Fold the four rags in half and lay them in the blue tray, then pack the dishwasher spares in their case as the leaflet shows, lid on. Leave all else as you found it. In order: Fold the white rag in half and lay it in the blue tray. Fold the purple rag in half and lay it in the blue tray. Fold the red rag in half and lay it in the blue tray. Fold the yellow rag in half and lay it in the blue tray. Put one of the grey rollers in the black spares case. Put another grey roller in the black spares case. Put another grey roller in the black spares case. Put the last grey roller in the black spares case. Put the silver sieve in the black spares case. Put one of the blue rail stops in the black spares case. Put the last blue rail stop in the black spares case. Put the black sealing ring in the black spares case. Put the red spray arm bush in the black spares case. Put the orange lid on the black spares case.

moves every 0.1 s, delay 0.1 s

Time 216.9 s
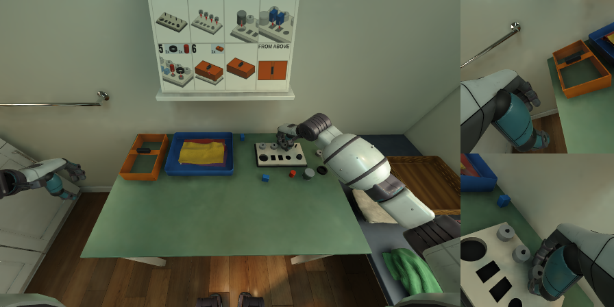C552 R569659393511599504464500593027t521532653i530578654m505580655e633613269 L362630319500600500526500404056t522481654i530404655m506404655e333502212 E500552

Rt501512498
hold
Rt501510498i500495499m500496499
Rt500503500i500498500m500499500
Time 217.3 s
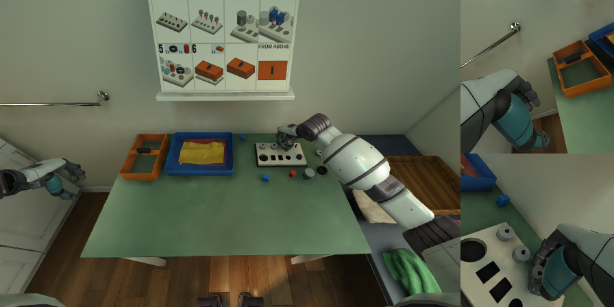C552 R569659393511599504465500594027t521532653i530578654m505580655e633613269 L362630319500600500526500404056t522481654i530404655m506404655e333502212 E500552

Rt500500499i500501500m500501500
Rt500499500
Ri500501500m500501500
Rt500499500i500502500m500501500
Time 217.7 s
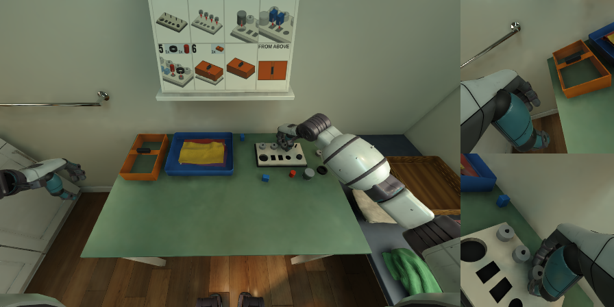C552 R569659393511599504465500594030t520530653i530578654m505581655e633613269 L362630319500600500526500404056t522481654i530404655m506404655e333502212 E500552

Rt500498500i500504500m500503500
Rt501494499i500511500m500508499
Rt501492500i500517500m500510500
Rt501493500i500519500m501509500
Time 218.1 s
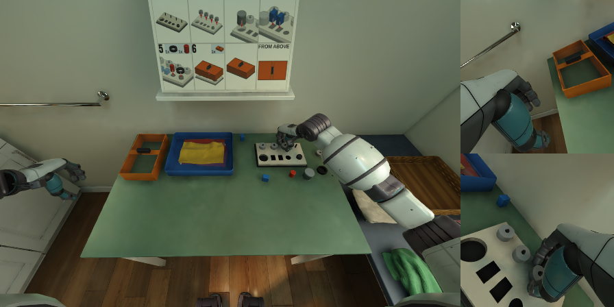C552 R569659393511599504465500594040t521526653i530585654m505587654e633613269 L362630319500600500526500404056t522481654i530404655m506404655e333502212 E500552

Rt500497500i500514500
Ri500508500
Rt500501500i500497500
Ri500493501
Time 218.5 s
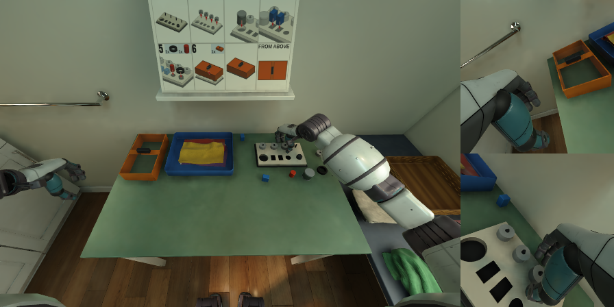C552 R569660393511599504465500594056t521521653i530602654m506594655e633613269 L362630318500600500526500404056t522481654i530404655m506404655e333502212 E500552

R500499500
Ri500497500
hold
hold
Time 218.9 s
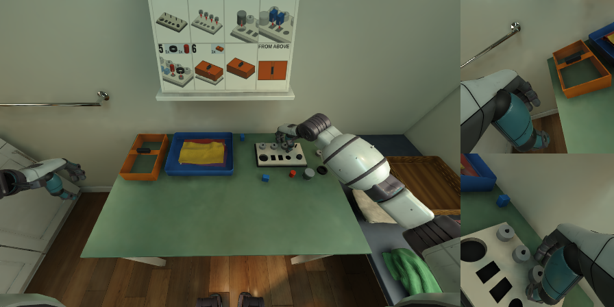C552 R569659393511599504465500594052t521522653i530595655m506594655e633613269 L362630319500600500526500404056t522481654i530404655m506404655e333502212 E500552

R501498500i500499500
R501492500
R503485500i500499500
R510480499
R518478497499500501500
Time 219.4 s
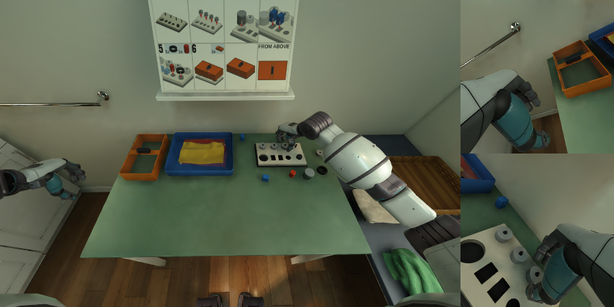C552 R570655393511599504465500594052t521522653i530594655m506594655e634611269 L362630319500600500526500404056t522481654i530404655m506404655e333502212 E500552

R526482496499500502500
R531489496499500502500
R534496496499500502500
R535500495499500503500
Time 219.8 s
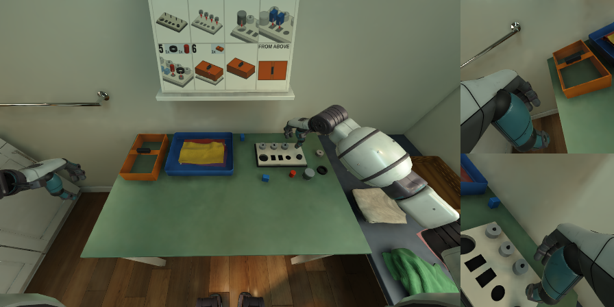C552 R581649392509599504465500594052t521522653i530594655m506594655e641605265 L362630319500600500526500404056t522481654i530404655m506404655e333502212 E500552

R535501495499500503500
R535501494499500503500
R534501494499500502500
R535502493499500502500
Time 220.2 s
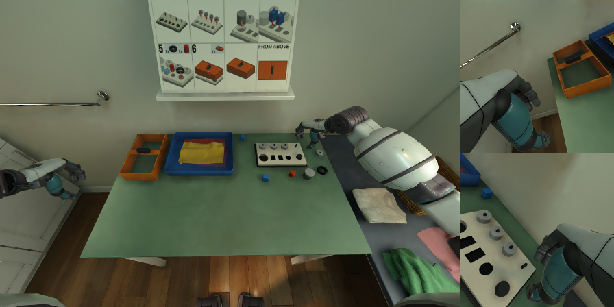C552 R595649390506600502465500594052t521522653i530594655m506594655e648600259 L362630319500600500526500404056t522481654i530404655m506404655e333502212 E500552

R534504492499500503500
R534506493499500503500
R529509494499500502500
R523512495499500502500
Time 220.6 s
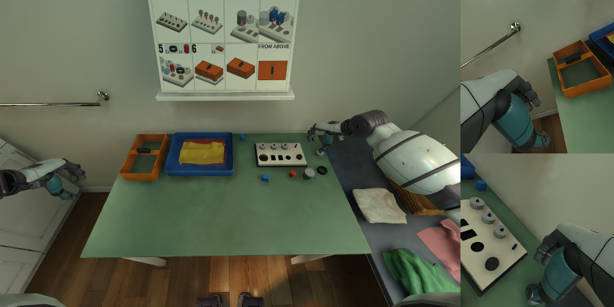C552 R609651387502600501465500594052t521522653i530594655m506594655e653595254 L362630319500600500526500404056t522481654i530404655m506404655e333502212 E500552

R515514496
R510515498
R504514499
R502510500
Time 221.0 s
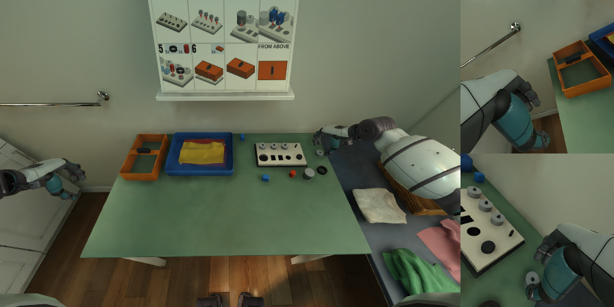C552 R615657385500600500465500594052t521522653i530594655m506594655e653596252 L362630319500600500526500404056t522481654i530404655m506404655e333502212 E500552

hold
hold
hold
hold
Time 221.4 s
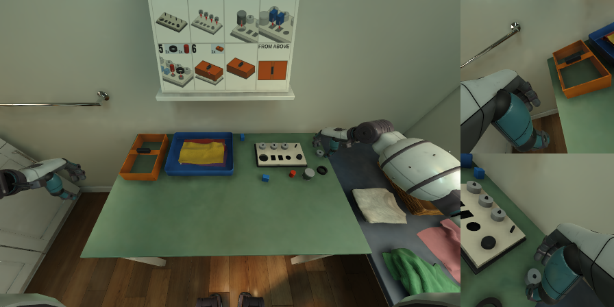C552 R615659385501600500465500594052t521522653i530594655m506594655e653596252 L362630319500600500526500404056t522481654i530404655m506404655e333502212 E500552

R500503500
R501506500
R501509500
R501510500
R500511500
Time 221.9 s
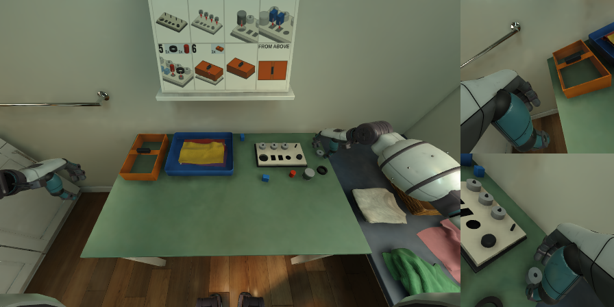C552 R615661385501600500465500594052t521522653i530594655m506594655e652598252 L362630319500600500526500404056t522481654i530404655m506404655e333502212 E500552

R500509500
R500507501e499500501
R500505500
R500502500
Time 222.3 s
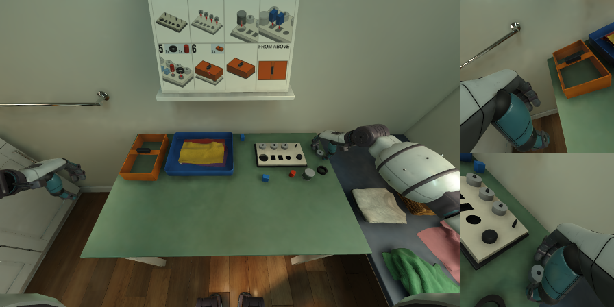C552 R616665386501600500465500594052t521522653i530594655m506594655e652598252 L362630319500600500526500404056t522481654i530404655m506404655e333502212 E500552

hold
hold
Rt500501500i500498500m500498500
Rt500505500i500495500m500495500
Rm500495500
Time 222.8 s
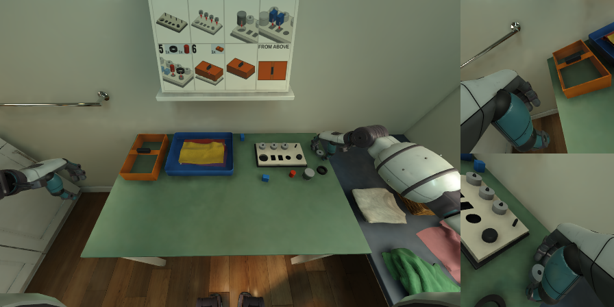C552 R615665386501600500465500594048t521523653i530592655m506592655e652598252 L362631319500600500526500404056t522481654i530404655m506404655e333502212 E500552

Rt500504500i500495500m500495500
Rt500503500i500495500m500495500
Rt500503500i500495500m500495500
Rt500504500i500495500m500495500
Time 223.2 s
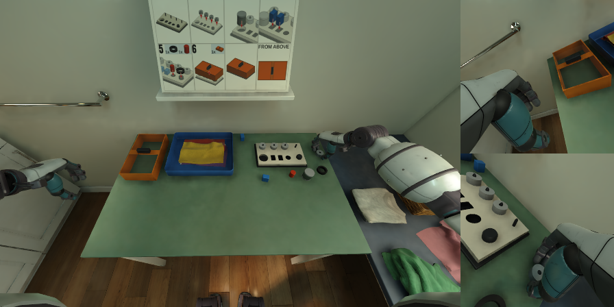C552 R615665386501600500465500594037t521528653i530585655m506585655e652598252 L362630319500600500526500404056t522481654i530404655m506404655e333502212 E500552

Rt500504500i500495500m500495500
Rt500504500i500495500m500495500
Rt500501500i500495500m500499500
Rt500499500i500495500
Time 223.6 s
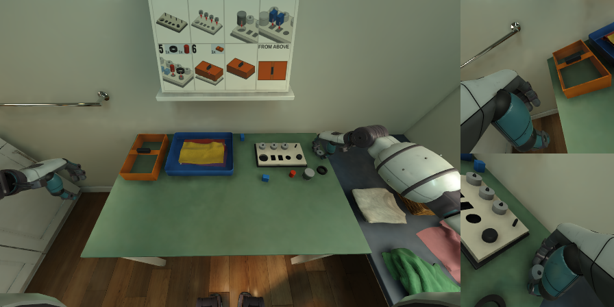C552 R615665386501600500465500594030t522530653i530580655m506581655e652598252 L362630319500600500526500404056t522481654i530404655m506404655e333502212 E500552

Rt500504499i500498499m500497499
Rt501511498i500497498m500496498
Rt501510498
Rt500510498i500496499
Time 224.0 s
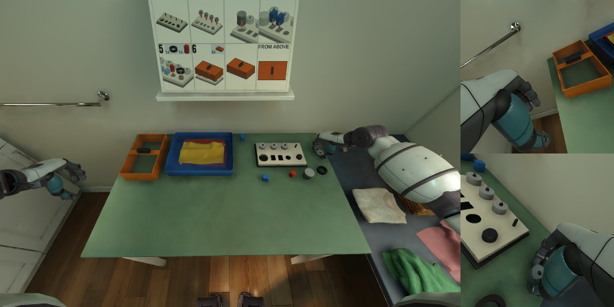C552 R615665386501600500465500594028t522532653i530579654m506581654e652598252 L362630319500600500526500404056t522481654i530404655m506404655e333502212 E500552

Ri500495499m500496499
hold
hold
R500497500
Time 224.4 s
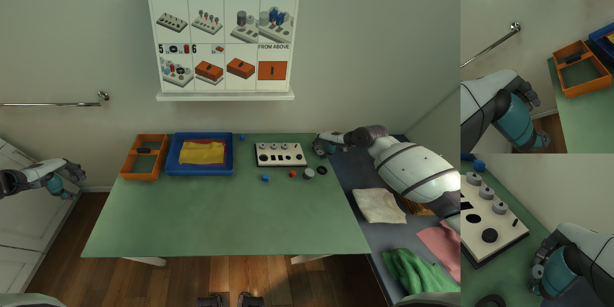C552 R615665386501600500465500594027t522532653i530579654m506581655e652598252 L362630319500600500526500404056t522481654i530404655m506404655e333502212 E500552

R499492500
R499487501
R497483501
R494480502500501501500
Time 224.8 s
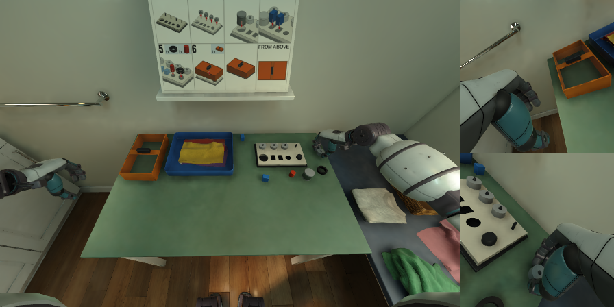C552 R615661386501600500465500594027t522532653i530579654m506581655e652597252 L362630319500600500526500404056t522481654i530404655m506404655e333502212 E500552

R490477503
R485479505499502500500
R481482506499503500500
R477488506500503500500
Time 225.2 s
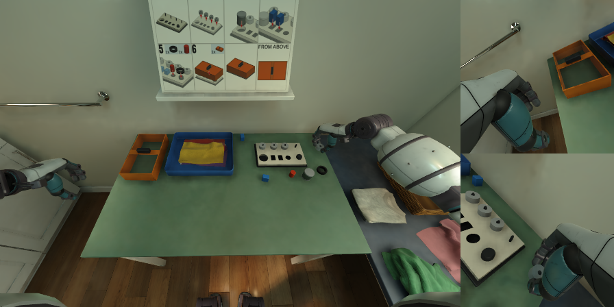C552 R609652388500600500468500595027t522532653i530579654m506581655e652596255 L362630319500600500526500404056t522481654i530404655m506404655e333502212 E500552

R475491507500502500500
R474495507500502500500
R474497508500503500500
R473499508500503500500
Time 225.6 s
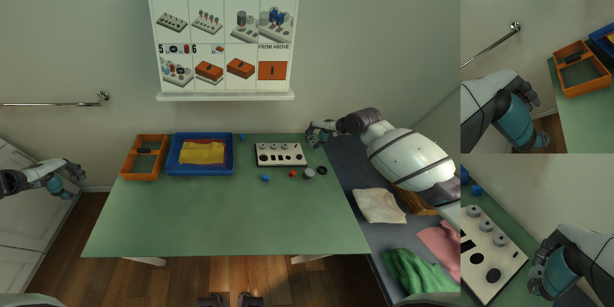C552 R599650390500600500471500596027t522532653i530579654m506581655e648600259 L362630319500600500526500404056t522481654i530404655m506404655e333502212 E500552

R474500507500502500500
R476501506501502500500
R480503505
R483504504500501500500
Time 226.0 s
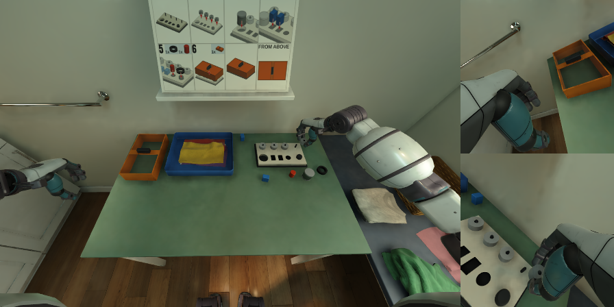C552 R589650393500600500474500596027t522532653i530579654m506581655e643604264 L362631319500600500526500404056t522481654i530404655m506404655e333502212 E500552

R487504503500501500500
R490505502
R494505501
R497502501
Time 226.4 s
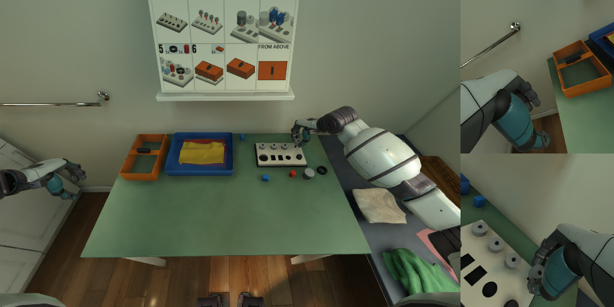C552 R585652394500600500475500597027t522532653i530579654m506581655e640606265 L362631319500600500526500404056t522481654i530404655m506404655e333502212 E500552

hold
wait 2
R500501499
R500502499
R500503499
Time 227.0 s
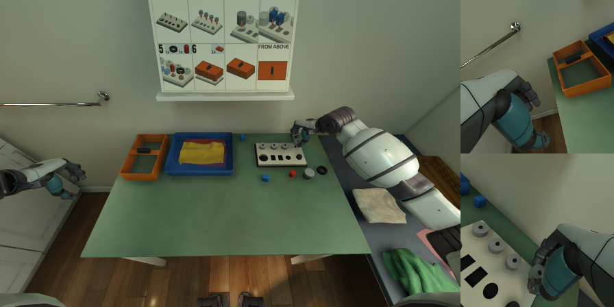C552 R584652394500600500475500597027t522532653i530579654m506581655e640607265 L362630319500600500526500404056t522481654i530404655m506404655e333502212 E500552

R500505499
R500507499
R500508500
R500508500
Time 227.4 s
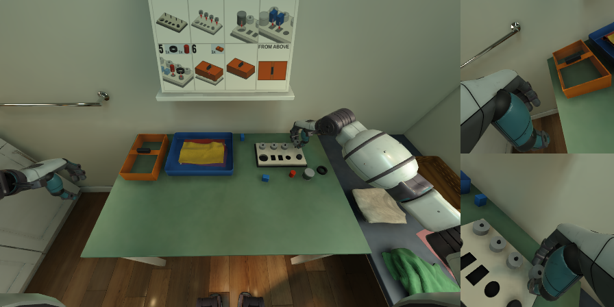C552 R584654394500600500475500597027t521532653i530579654m506581655e640608265 L362630319500600500526500404056t522481654i530404655m506404655e333502212 E500552

R500508500
R500508500
R500507500
R500507500
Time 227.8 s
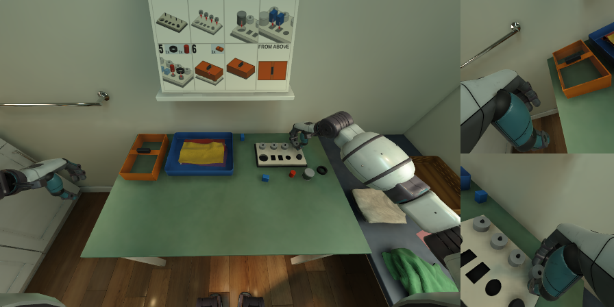C552 R584658394500600500475500597027t521532653i530579654m506581655e639609264 L362630319500600500526500404056t522481654i530404655m506404655e333502212 E500552

R500505500
R500504500
R500503500
hold
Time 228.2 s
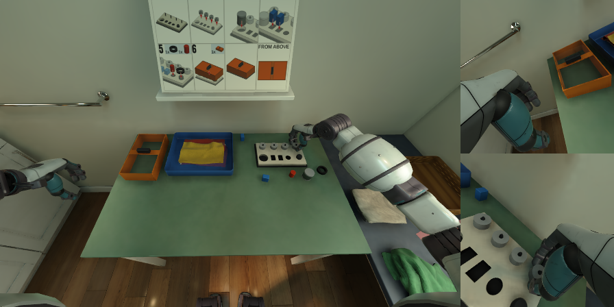C552 R584660394500600500475500597027t521532653i530579654m506581655e639609264 L362630319500600500526500404056t522481654i530404655m506404655e333502212 E500552

hold
Rt501505499i500498499m500497499
Rt500499500i500499500m500499500
Ri500501500m500501500
hold
Rt500499500i500501500m500502500
Ri500502500
Rt500495500i500506500m500506500
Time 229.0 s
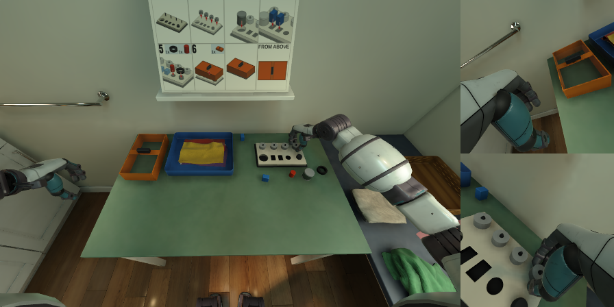C552 R584660394500600500475500597031t521530653i530580654m506583655e639609264 L362631319500600500526500404056t522481654i530404655m506404655e333502212 E500552

Rt500492500i500513500m500512500
Rt500490500i499518500m500514499
Rt500489500i499520499m500516499
Rt500493500i499515499m500509500
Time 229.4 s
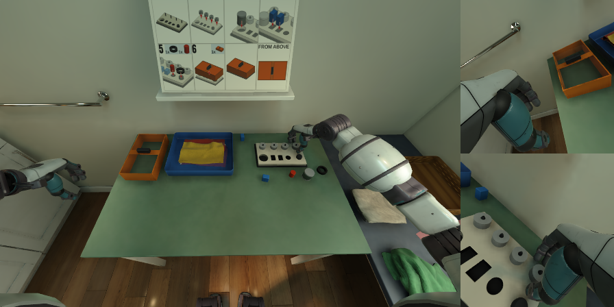C552 R584660394500600500475500597059t521519653i530600654m506598654e639609264 L362630319500600500526500404056t522481654i530404655m506404655e333502212 E500552

Rt500498500i500503500m500502500
Ri500495501m500497501
hold
hold
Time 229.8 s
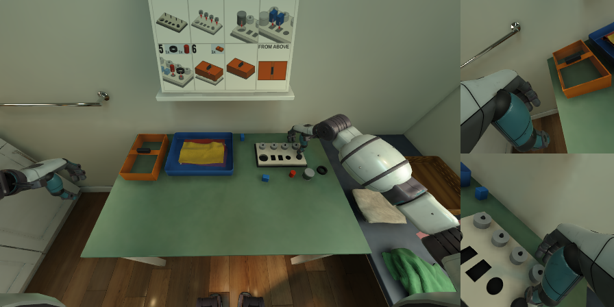C552 R584660394500600500475500597063t521517653i529601654m506600655e639609264 L362630319500600500526500404056t522481654i530404655m506404655e333502212 E500552

R500499500i500498500
hold
hold
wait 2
R500496500
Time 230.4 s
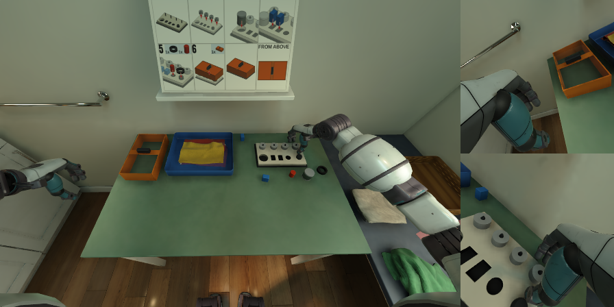C552 R584660394500600500475500597061t521517653i529599654m506599655e639609264 L362630319500600500526500404056t522481654i530404655m506404655e333502212 E500552

R500490499
R501483495500501500500
R501479489
R502479483500502500500
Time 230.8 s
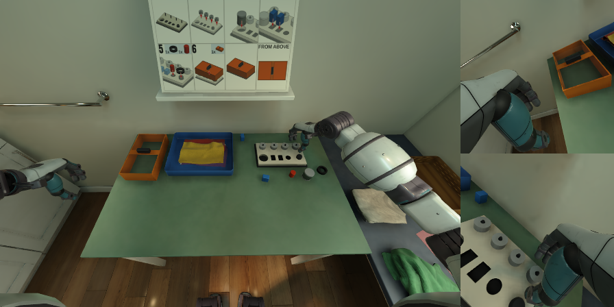C552 R584654391500600500476500597061t521517653i529599654m506599655e641607263 L362631319500600500526500404056t522481654i530404655m506404655e333502212 E500552

R503483477
R503489472499502500500
R504494470499502500500e518487478
R504497470499502500500
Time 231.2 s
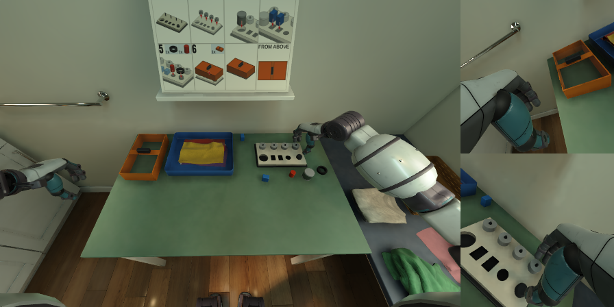C552 R586649381500600500478500598061t521517653i529599654m506599655e648603255 L362630319500600500526500404056t522481654i530404655m506404655e333502212 E500552

R504498470500502500500
R503498470500502500500
R503499470499502500500
R503499470499502500500
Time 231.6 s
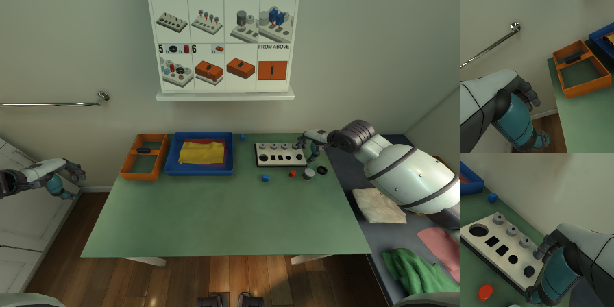C552 R587648368500600501481500598061t521517653i529599654m506599655e654598245 L362630319500600500526500404056t522481654i530404655m506404655e333502212 E500552

R503500470499502500500
R503501472500502500500
R502503474500502500500
R502506479
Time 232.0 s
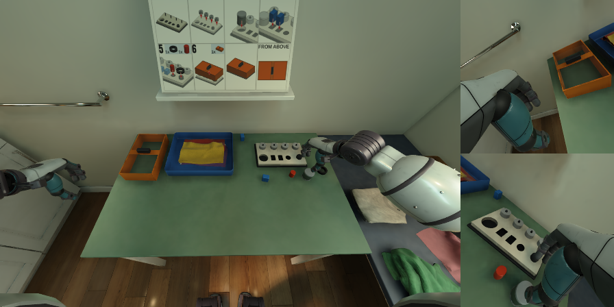C552 R589648357500600501484499599061t521517653i529599654m506599655e659592236 L362630319500600500526500404056t522481654i530404655m506404655e333502212 E500552

R501509485499501500500
R501510491
R500509495
R501506498
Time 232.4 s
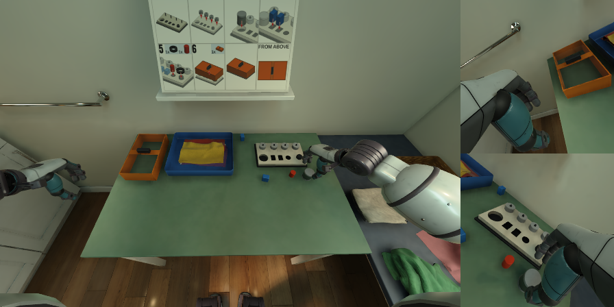C552 R589652352501600500485500599061t521517653i529599654m506599655e660590232 L362630319500600500526500404056t522481654i530404655m506404655e333502212 E500552

hold
hold
hold
R500502500
R500505501
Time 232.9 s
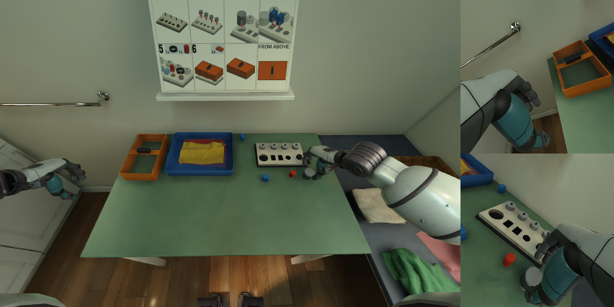C552 R589653352500600500485500599061t521517653i529599654m506599655e660590232 L362630319500600500526500404056t522481654i530404655m506404655e333502212 E500552

R500508501
R501509501
R501510500
R500510500
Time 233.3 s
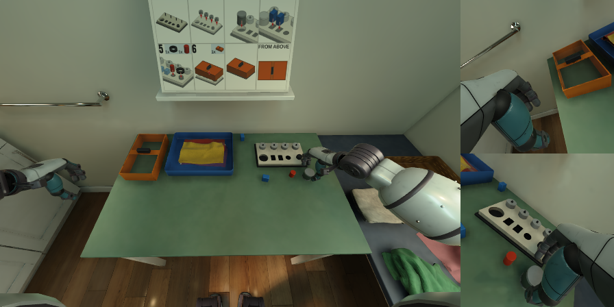C552 R589656352500600500485500599061t521517653i529599654m506599655e659592232 L362630319500600500526500404056t522481654i530404655m506404655e333502212 E500552

R500509500
R500507500
R500505500
R500504500
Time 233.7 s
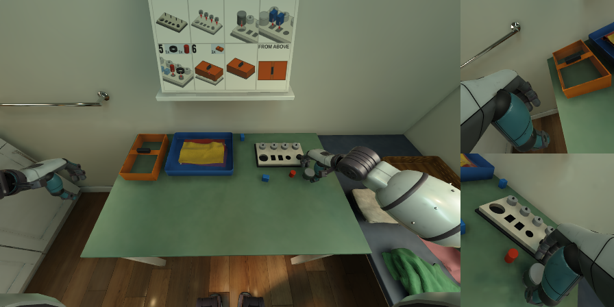C552 R589659352500600500485500599061t521517653i529599654m506599655e658594231 L362630319500600500526500404056t522481654i530404655m506404655e333502212 E500552

hold
hold
hold
Rt500503500i500497500m500496500
Rt500505500i500495500m500495500
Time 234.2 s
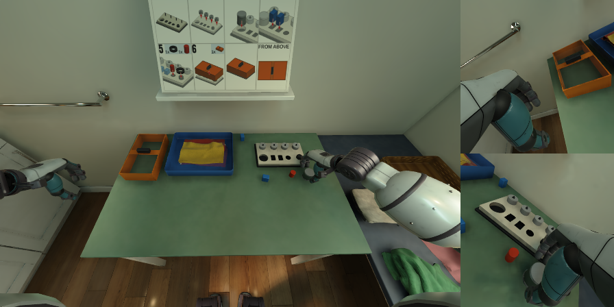C552 R589660352500600500485500599060t521518653i529598654m506598655e658594231 L362630319500600500526500404056t522481654i530404655m506404655e333502212 E500552

Rm500495500
Rt500504500i500495500m500495500
Rt500504500i501496500m500495500
Ri501496500m500495500
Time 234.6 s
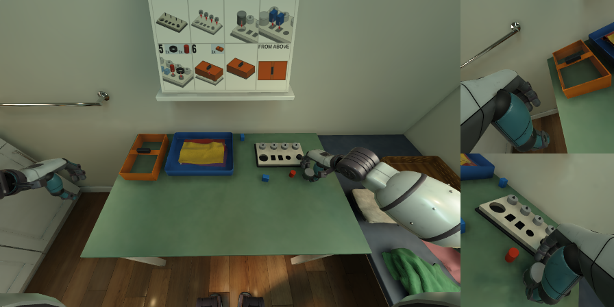C552 R589660352500600500485500599048t521523653i530592654m506591655e658594231 L362630319500600500526500404056t522481654i530404655m506404655e333502212 E500552

Rt500504500i500496500m500495500
Rt500504500i500496500m500495500
Rt500504500i500496500m500495500
Rt500499500i500496500m500495500
